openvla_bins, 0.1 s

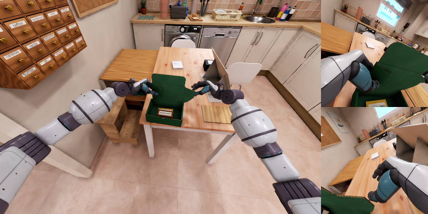R 230 -114 820, -80 16 58, 32 -70 63, 50, tips 21 23 153, 30 93 155, 6 93 155. L -28 -108 815, 84 41 37, -7 74 -67, 4, tips 20 -36 153, 30 -59 154, 5 -61 154. Base. Head 4 48. Camera 1425, 0 -67 -74

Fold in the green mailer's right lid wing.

127 135 122 128 133 133 107 128 128 128 128 128 128 128 128 128 128 128 128 128 128 128 0 128 128 128 128 128 128 128 128 128 128 128 128 128 128
